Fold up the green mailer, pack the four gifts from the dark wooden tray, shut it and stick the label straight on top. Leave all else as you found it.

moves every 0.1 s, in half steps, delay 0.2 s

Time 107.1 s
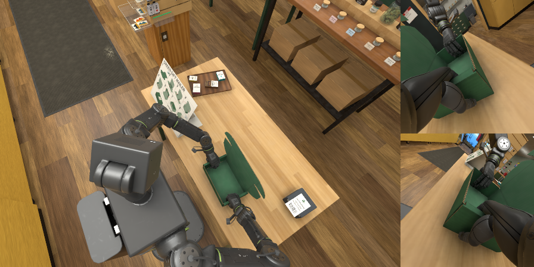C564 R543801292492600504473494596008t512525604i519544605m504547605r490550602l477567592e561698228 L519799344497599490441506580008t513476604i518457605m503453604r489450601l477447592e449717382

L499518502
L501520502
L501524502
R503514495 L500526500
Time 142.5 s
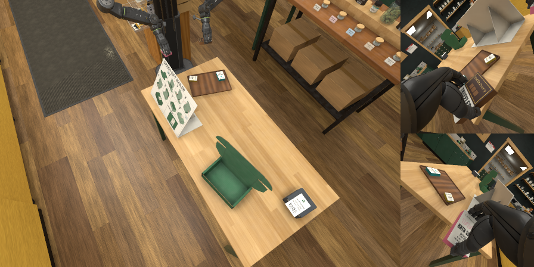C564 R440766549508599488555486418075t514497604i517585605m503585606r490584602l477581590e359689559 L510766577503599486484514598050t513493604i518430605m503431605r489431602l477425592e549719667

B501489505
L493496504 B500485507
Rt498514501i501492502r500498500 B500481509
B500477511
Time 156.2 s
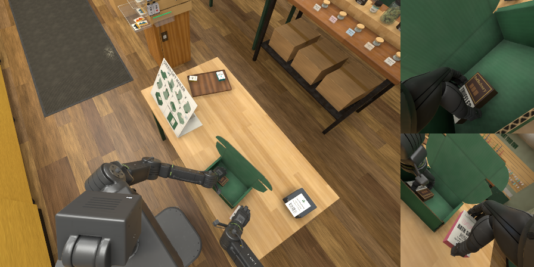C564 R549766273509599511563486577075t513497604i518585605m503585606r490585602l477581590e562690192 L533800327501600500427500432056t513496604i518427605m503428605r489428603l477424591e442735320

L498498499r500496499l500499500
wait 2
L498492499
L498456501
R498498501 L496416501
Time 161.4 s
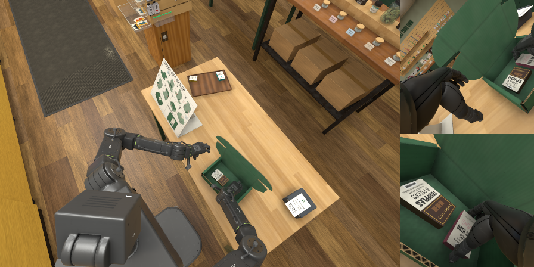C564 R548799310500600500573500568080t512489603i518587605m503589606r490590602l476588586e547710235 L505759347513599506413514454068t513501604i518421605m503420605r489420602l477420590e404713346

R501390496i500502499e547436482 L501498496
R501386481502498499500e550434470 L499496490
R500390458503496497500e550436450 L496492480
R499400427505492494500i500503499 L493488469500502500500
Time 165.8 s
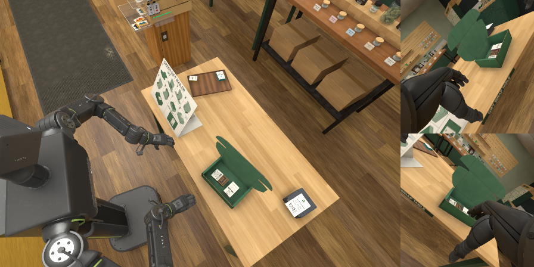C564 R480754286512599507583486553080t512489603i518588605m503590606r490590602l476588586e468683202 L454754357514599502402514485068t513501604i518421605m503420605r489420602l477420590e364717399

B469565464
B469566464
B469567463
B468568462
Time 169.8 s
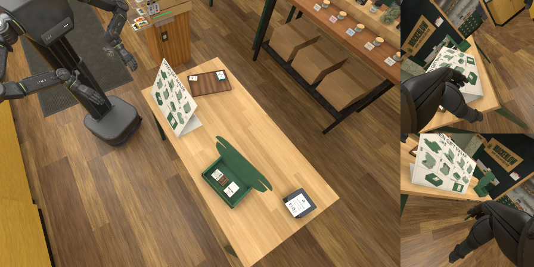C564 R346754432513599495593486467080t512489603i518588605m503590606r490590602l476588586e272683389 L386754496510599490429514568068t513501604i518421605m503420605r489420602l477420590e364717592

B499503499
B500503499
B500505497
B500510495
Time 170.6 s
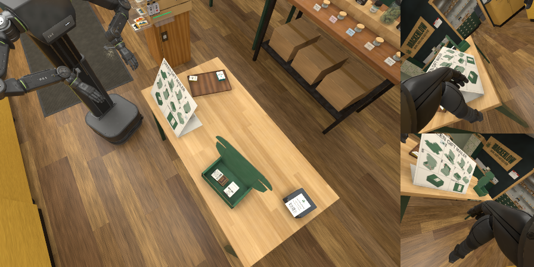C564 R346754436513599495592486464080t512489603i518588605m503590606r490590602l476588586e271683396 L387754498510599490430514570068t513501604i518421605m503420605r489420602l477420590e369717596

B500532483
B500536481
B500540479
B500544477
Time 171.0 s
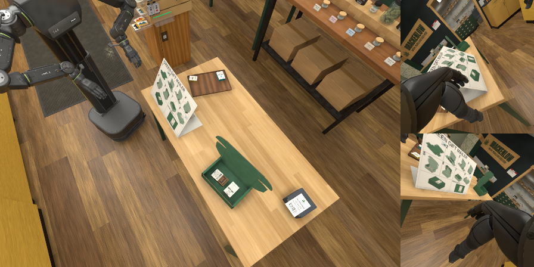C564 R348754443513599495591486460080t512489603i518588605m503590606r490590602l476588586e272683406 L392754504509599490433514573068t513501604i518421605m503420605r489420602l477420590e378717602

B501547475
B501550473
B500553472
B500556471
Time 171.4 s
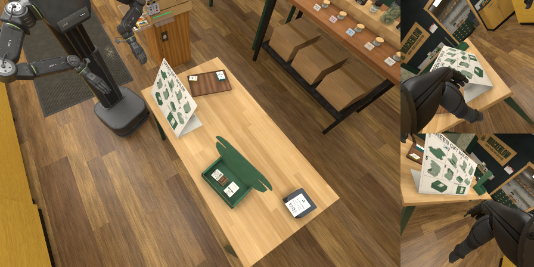C564 R353754454512599494588486454080t512489603i518588605m503590606r490590602l476588586e274683422 L401754512509599489439514578068t513501604i518421605m503420605r489420602l477420590e393717610

B501559469
B501561467
B501563466
B501565465
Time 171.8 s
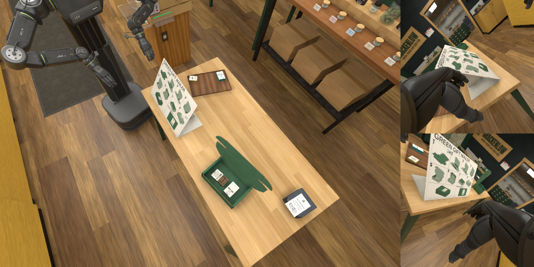C564 R359754466512599493584486448080t512489603i518588605m503590606r490590602l476588586e279683443 L411754520508599488445514582068t513501604i518421605m503420605r489420602l477420590e414717620

B501567465
B501568464
B501569463
B501570462
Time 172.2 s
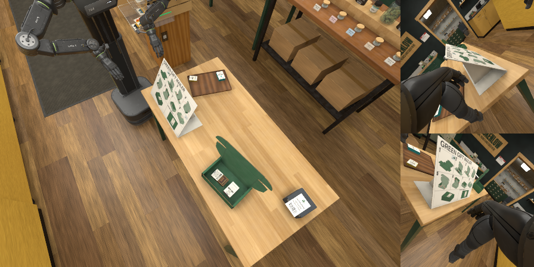C564 R370754482511599491577486438080t512489603i518588605m503590606r490590602l476588586e286683466 L428754530506599487455514588068t513501604i518421605m503420605r489420602l477420590e439717628

B501571463
B501571463
B501570462
B501570462
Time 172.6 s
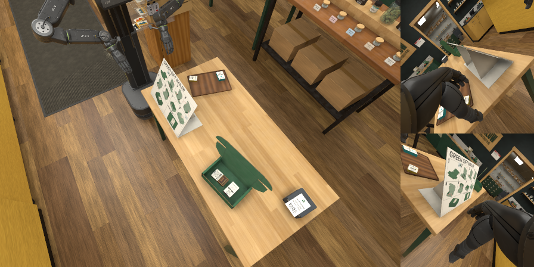C564 R382754497510599490570486430080t512489603i518588605m503590606r490590602l476588586e297683491 L445754538505599487465514593068t513501604i518421605m503420605r489420602l477420590e467717634

B501570463
B501569464
B501567464
B501566465
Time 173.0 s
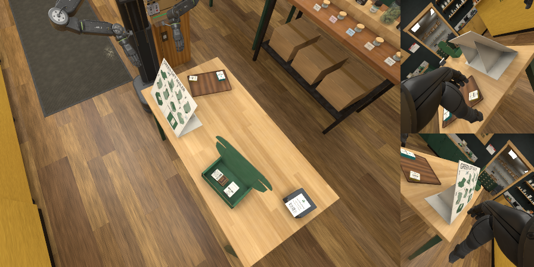C564 R396754511509599489562486422080t512489603i518588605m503590606r490590602l476588586e311683514 L463754544503599486475514596068t513501604i518421605m503420605r489420602l477420590e496717637

B501564466
B501562467
B501560468
B501558469
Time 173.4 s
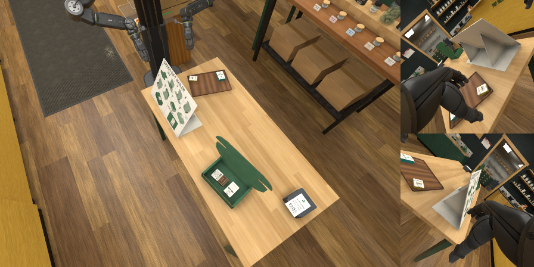C564 R409754521507599488554486417080t512489603i518588605m503590606r490590602l476588586e326683534 L479754548502599486485514598068t513501604i518421605m503420605r489420602l477420590e523717637

B500555471
B500552473
B500548474
B501545476
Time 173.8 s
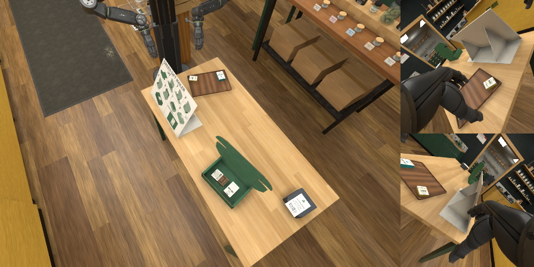C564 R424754530506599488545486412080t512489603i518588605m503590606r490590602l476588586e341683550 L497754550500599486495514599068t513501604i518421605m503420605r489420602l477420590e547717634

B500541478
B500538480
B500534482
B500530484
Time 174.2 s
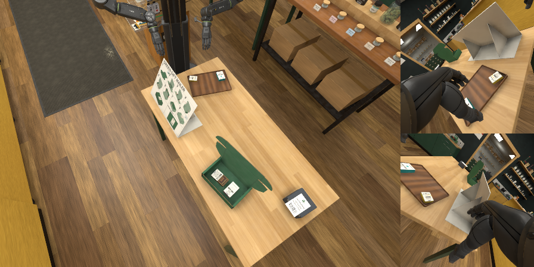C564 R435754536505599487538486409080t512489603i518588605m503590606r490590602l476588586e354683562 L509754550499599486502514599068t513501604i518421605m503420605r489420602l477420590e566717631

B500526486
B500521488
B500517491
B500513493
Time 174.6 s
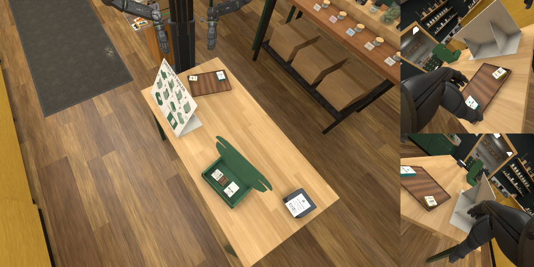C564 R443754540504599487534486407080t512489603i518588605m503590606r490590602l476588586e363683570 L518754550499599486507514599068t513501604i518421605m503420605r489420602l477420590e578717628

B500508496
hold
B503499507
B511496523
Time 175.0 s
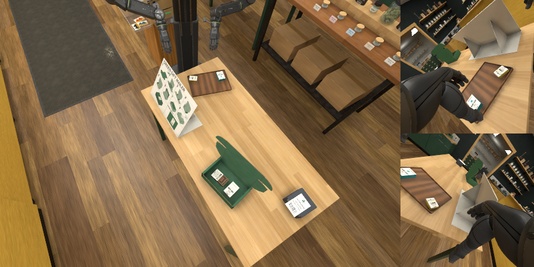C564 R447754541504599487532486406080t512489603i518588605m503590606r490590602l476588586e367683573 L521754549498599486509514599068t513501604i518421605m503420605r489420602l477420590e583717626

B521492541
B528489554
B532488561
B532489562
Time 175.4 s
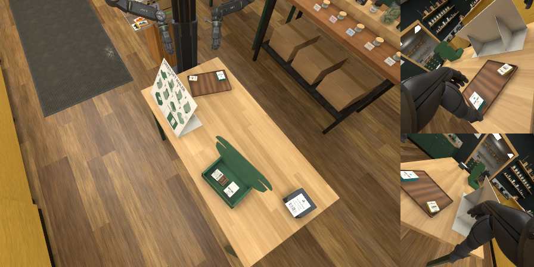C564 R452753536505599487538486408080t512489603i518588605m503590606r490590602l476588586e371683561 L526753549499599485503515599068t513501604i518421605m503420605r489420602l477420590e583717628

B528490555
B521492542
B512495525
hold
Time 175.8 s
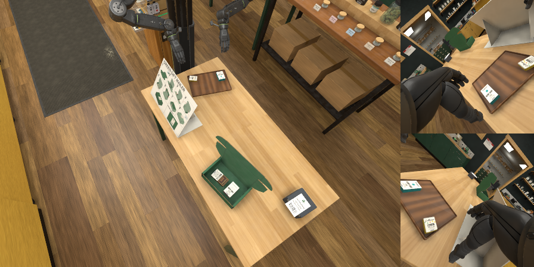C564 R470754518507599489553487416080t512489603i518588605m503590606r490590602l476588586e385683531 L540754544502599486485514598068t513501604i518421605m503420605r489420602l477420590e582717635

hold
hold
hold
hold
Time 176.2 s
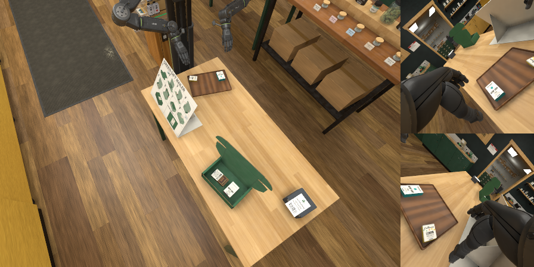C564 R475754516508599489557486419080t512489603i518588605m503590606r490590602l476588586e389683525 L544754546503599486481514597068t513501604i518421605m503420605r489420602l477420590e582717637

hold
hold
hold
hold
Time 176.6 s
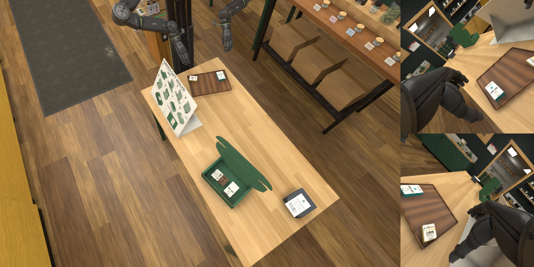C564 R475754516508599489557486419080t512489603i518588605m503590606r490590602l476588586e390683525 L544754545502599486481514597068t513501604i518421605m503420605r489420602l477420590e582717637

hold
hold
hold
R511514501502512501500t500505502i500495501m500495500r500494500l500496502 L498514486502528499500t500495500i500504500m500505500r500505500l500503501
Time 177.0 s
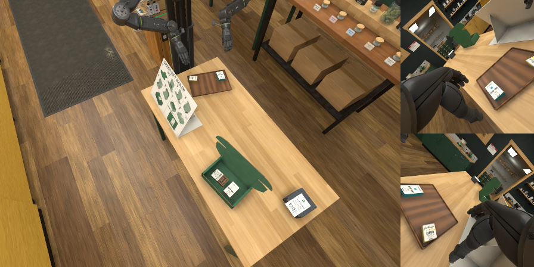C564 R474754516508599489557486419080t512489603i518588605m503590606r490590602l476588586e390683525 L544754546503599486481514597068t513501604i518421605m503420605r489420602l477420590e582717637

R521528500504526501500t500511502i500489501m500489500r500489500l500492504 L494528475505556496500t500494501i499503501m500501500l500504502
R531540499507536502500t500511501i500489500m500489499r500488500l500492504 L495538462507578496500t500497500i500503500m500502500r500502500l500499500
R535546498507540502500t500512500m500489499r500488500l500494503 L497542457507586496500t500498500r500502500l500501501
R537548497509542502500t500507500i500497499m500499500r500496500l501495502 L496542453507588496500t500494500i500504500m500502500
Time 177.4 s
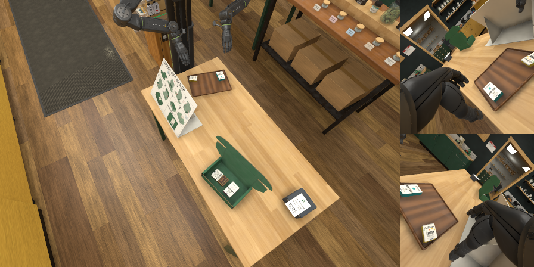C564 R476755516507599489553487416078t513493604i517583606m503585606r490584602l476584588e392685523 L543756544502599487493513599062t513498605i518423605m503423605r489423602l477422590e583715635

R535548500509542502500t500505500i500499500m500497500r500495500l501494502e581542486 L496540453505590496500t499500500i499500500m500501500
R536548502509542502500i500497500m500497500r500498500l500499500e599514476 L496540451505590496500i499500500m500502500
R536546502507542502500i500499500m500499500l500497501e621480466 L496538451506590498500i500499500
R535546498507542502500t500506500i500496500m500499500r500499500e630464467 L495540449505590496500t500501500
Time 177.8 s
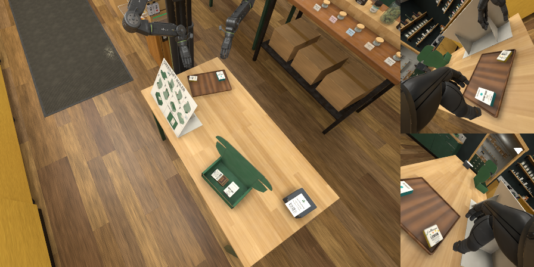C564 R481763516504600493533492406059t513505605i517575605m503577605r490575602l477577591e404693521 L542763537500600492540507592056t513494605i518426606m503424605r489425602l477423591e588709626

R534544496507542502500t500499500i500499500e625472479 L495540449505590496500
R534544494507542504500t500504500i500497500m500498500l500499500e612486491 L491540450505590496500
R530542495507540504500t500499500i501500500m500498500e592500501 L488536453506586498500
R520530498505530503500t500502500i500498500m500499500e566504505 L488524468504564499500
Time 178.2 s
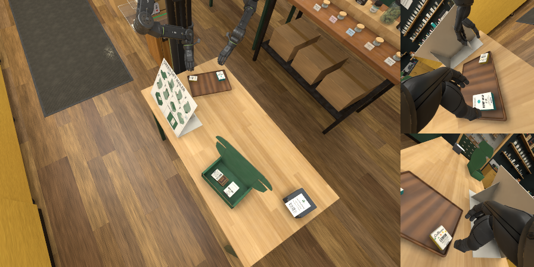C564 R487771516502600497510497401053t513508605i517572605m503575605r490573602l477574592e423690517 L542771529500600497578502562058t512496605i518425606m503425605r489425602l477423591e586707610

Rt500498500i500501500m500498500 L490510482502538499500
L494502495
Ri500501500
hold
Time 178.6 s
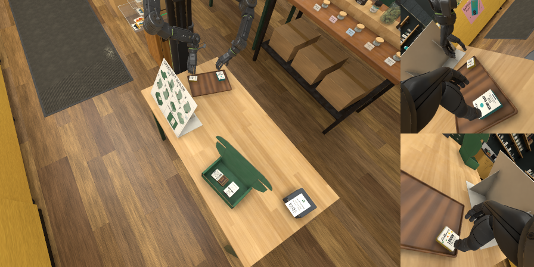C564 R491777515500600500492500400051t513508605i518571605m503573605r490572602l477574592e434690517 L541776523500600500596500529058t512496605i518425606m503425605r489425602l477423591e578709596

hold
R500500500
hold
R500514500 L498514501
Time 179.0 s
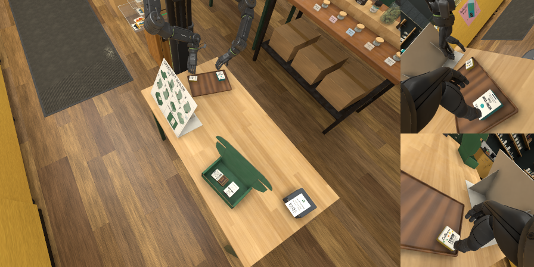C564 R491777515500600500491500400053t512507605i518572605m503572605r490572602l477574592e435690517 L540776523500600500596500526058t512496605i518425606m503425605r489425602l477423591e577709595

R501542502 L498542501
R501568502 L498568501
R501582502500502500500e521552523 L500582500
R500580500e524550524 L500580500
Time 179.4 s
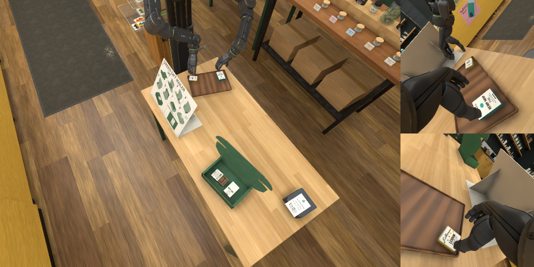C564 R492778515500600500491500400053t512507605i518572605m503572605r490572602l477574592e435691518 L540777523500600500596500526058t512496605i518425606m503425605r489425602l477423591e576710595

R500570500e521542523 L500570500
R498558501 L499558502
R499552502 L499552502
R499540502 L499540502
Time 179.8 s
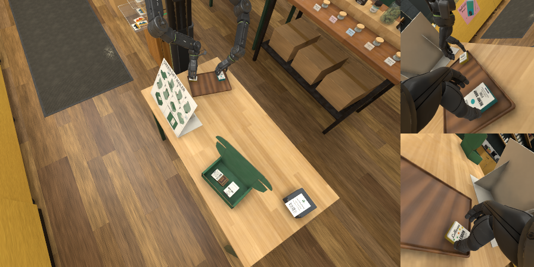C564 R492792515500600501491501400053t513507605i518572605m503572605r490572602l477574592e439699521 L541790522500600500596500526058t512496605i518425606m503425605r489425602l477423591e570715592

R499524502
hold
hold
hold
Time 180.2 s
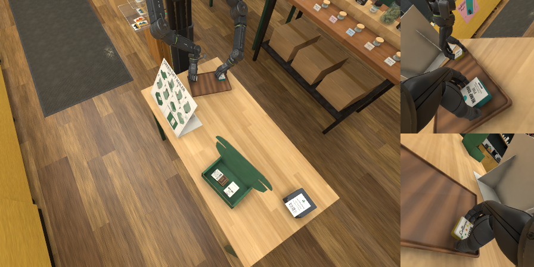C564 R492798515500600501491500400053t513507605i518572605m503572605r490572602l477574592e440704524 L541797523500600500596500526058t512496605i518425606m503425605r489425602l477423591e565717590

hold
hold
hold
R501500502
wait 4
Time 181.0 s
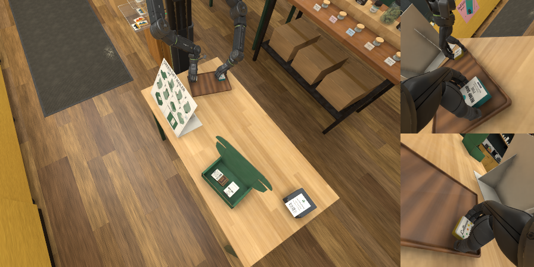C564 R492799515500600500491500400053t513507605i518572605m503572605r490572602l477574592e440704524 L541798523500600500596500526058t512496605i518425606m503425605r489425602l477423591e564718590

Rt500504500i500495500m500495500r500495500l500495500 Lt500496500i500504500m500505500r500505500l500507501
hold
Ri500495500m500495500r500495500l500495500 Li500504500m500505500r500505500l500506500
Rt500504500i500495500m500495500r500495500l500495500 Lt500497500i500504500m500505500r500505500l500504500
Ri500495500m500495500r500495500l500495500 Lt500496500i500504500m500505500r500505500l500504500
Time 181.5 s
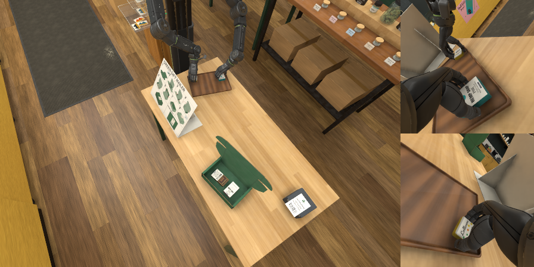C564 R492799515500600500491500400046t513510605i518568605m503568605r490568602l477569592e440704524 L541798523500600500596500526052t513493605i518428606m503429605r489429602l477429592e564718590

Rt500499500i500495500m500495500r500495500l500495500 Li500505500m500505500r500505500l500505500
Rt500503500i500499500m500500499r500498500 Lt500501500i500505500m500499500r500502500l500504500
Rt500509499i500498500 Lt500499500i500501500m500501500r501500500
Rt501515498i500497499m500500499 Lt500493500i500501500r501500500
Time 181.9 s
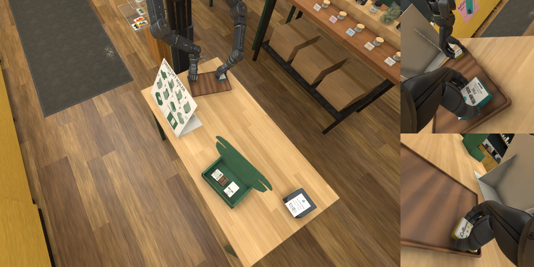C564 R492799515500600500491500400043t513508605i518564605m503564605r490564602l477564592e440704524 L541798523500600500596500526047t513492605i518432606m503433606r489433602l477435592e564718590

Rt500514498i500496499m500498500 Lt501487499i500503499m500504499r500501500
Rt500513498i500493499m500495500l500498500 Lt501486499i500505499
Ri500492499 Li500507499m500505499
Lm500506499r500502500l500502500
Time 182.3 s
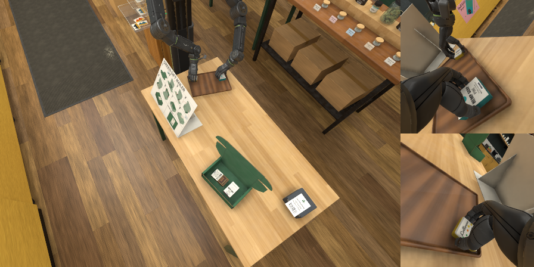C564 R492799515500600500491500400041t513512605i518565605m503566605r490565602l477563592e440704524 L541798523500600500596500526046t513492605i518432606m503432606r490433602l477436592e564718590

Lt499487498
Ll500501500
hold
R499482502 L499482502
R498452501 L499452502
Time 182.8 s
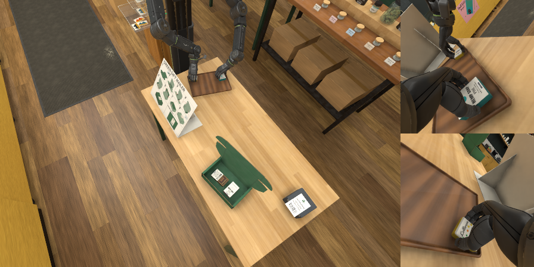C564 R492799515500600500491500400041t513512604i518565605m503565605r490565602l477561592e440704524 L541798523500600500596500526045t513491604i518433605m503433605r489433602l477438592e564718590

R496430501498496499500e484454474 L500428506500492500500
R491420505498492499500e476446470 L500420515498482501500
R483426512496484499500e470446471 L500426529496466501500
R474438516496476499500e463452476 L501438544495446504500
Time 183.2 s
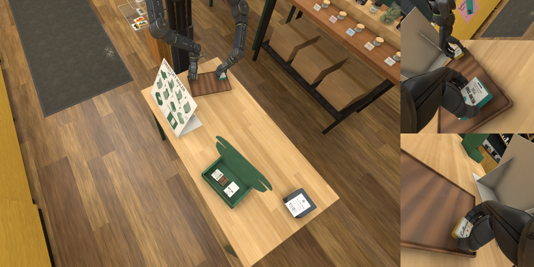C564 R492794515500600500491500400041t513512604i518565605m503565605r490565602l477561592e439701522 L541793522500600500596500527045t513491604i518433605m503433605r489433602l477438592e568716592

R466448519494468500500t499513498e458456479 L500448554493430504500
R462454520493462498500e455458482 L498456563493422506500
R459458523493460498500 L497458566492418507500
R459458523493460498500 L493458567492418509500
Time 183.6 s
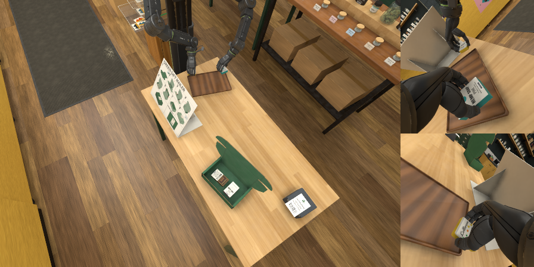C564 R489784516501600498502498400040t513512604i518565605m503565605r490565602l477561592e434693518 L542783528501600498587501550045t513491604i518433605m503433605r489433602l477437592e580712605

R459460523493460498500e431472494 L492456565490416509500
R459460523493460498500e421482501 L492456563490416509500
R459460523493460498500e412486506 L496458562490414507500
R458458521491460498500e407488511 L500458561491414505500
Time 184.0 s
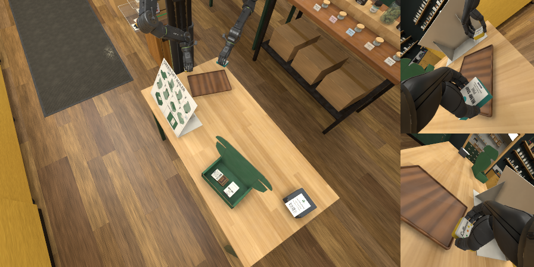C564 R483777519503600494524493403040t513512604i518565605m503565605r490565602l477561592e425687516 L541777538500600494556505582045t513491604i518433605m503433605r489433602l477437592e587710622

R458458521491460498500e405490518 L501460560491414505500
R458460521491460497500e401488524 L504460561490412503500
R466466519493468498500e417486521 L505466551492426502500
R477478513 L504476534494450502500
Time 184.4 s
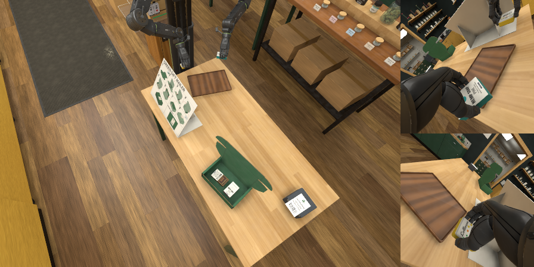C564 R477771523505599490545489411040t513512604i518565605m503565605r490565602l477561592e411685517 L541771548500599489514511598045t513491604i518433605m503433605r489433602l477437592e583716638

R488488508498490499500
R497496503
hold
hold
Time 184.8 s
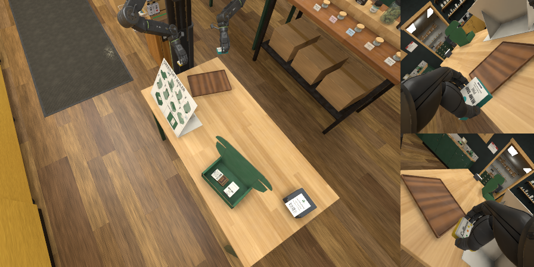C564 R472766525508599488556486419040t513512604i518565605m503565605r490565602l477561592e400684520 L541766554502599486482514597045t513491604i518433605m503433605r489433602l477437592e578720646

hold
hold
Lt498487499m501505499r501503499
R499500502 L497502503
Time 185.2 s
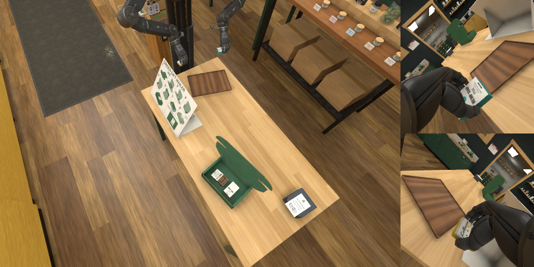C564 R472766525508599488557486419040t513512604i518565605m503565605r490565602l477561592e400684520 L542766554502599486481514597045t513491604i518433605m503433605r489433602l477437592e577720647

hold
hold
hold
Lt501486499r500502500
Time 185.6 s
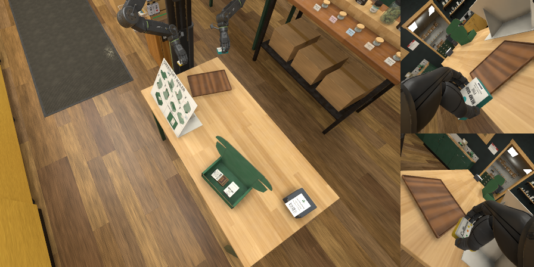C564 R472766525508599488557486419040t513512604i518565605m503565605r490565602l477561592e400684520 L541766554502599486481514597045t512492604i518433605m504433605r490433602l477437592e577720647

Rm500495498
hold
B499499500
B494494501
B484486503
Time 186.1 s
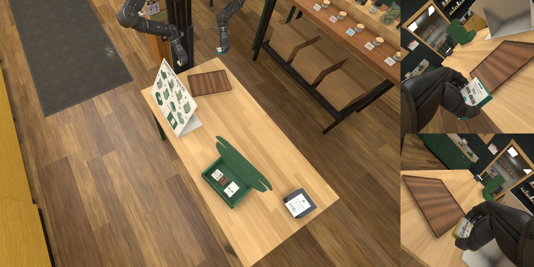C564 R472767525508599488557486419040t513511604i518564605m503565605r490565602l477561592e400684520 L541767554502599486481514597045t512491604i518433605m504433605r490433602l477437592e577720647

B473476505
B465467507
B460462508
B458461508
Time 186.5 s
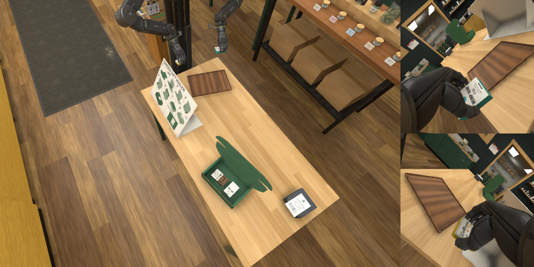C564 R467767528508599489558486420040t513511604i518564605m503565605r490565602l477561592e393684523 L536767558502599486480514597045t512491605i518433605m504433605r490433602l477437592e569720651

B460463507
B466468506
B475477505
B485487503
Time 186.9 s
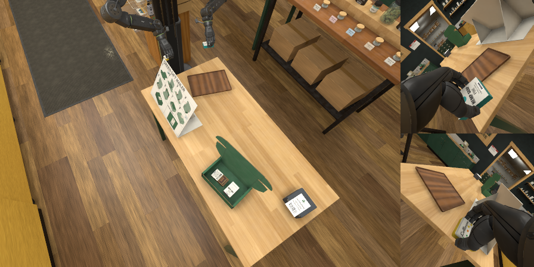C564 R445766538509599488559485421040t513511604i518564605m503565605r490565602l477561592e374684531 L513766570503599486478514597045t512491605i518433605m504433605r490433602l477437592e547720663

Lt502487499 B495495501
B500496502
B501492504
B500486507
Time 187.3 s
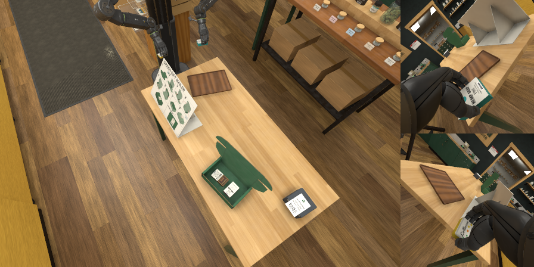C564 R437766542509599488560485421040t513511604i518564605m503565605r490565602l477561592e366684534 L504766574503599486477514596045t513491605i518433605m504433605r490433602l477437592e537720668

B500481509
B500476511
Lt499486499 B500471514
B500467516
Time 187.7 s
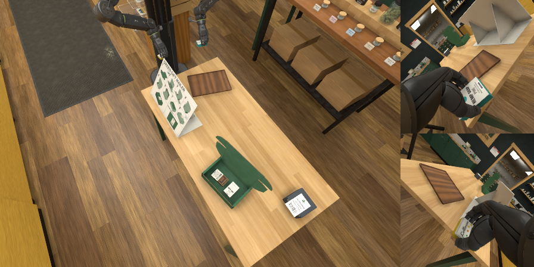C564 R435767539509599489562486423040t513511604i518564605m503565605r490565602l477561592e363684530 L502767573503599486475514596045t514492605i518433605m504434605r490434602l477437592e532720667

B500463518
B500459520
B500455522
B500451524
